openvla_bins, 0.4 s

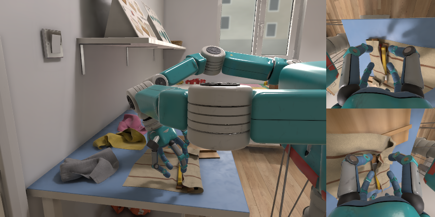R 61 116 784, 41 90 15, 51 -9 -86, 50, tips 0 -32 123, 31 0 123, 0 31 123, -31 0 123. L 35 161 625, 42 90 14, -76 43 -50, 50, tips 0 32 123, 31 0 123, 0 -31 123, -31 0 123. Base. Camera 371, 0 -97 -24

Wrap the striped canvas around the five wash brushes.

133 121 123 132 123 147 129 128 124 128 132 128 128 128 133 128 123 128 128 134 119 133 133 124 146 128 128 132 128 132 128 128 128 124 128 124 128 128 128 128 128
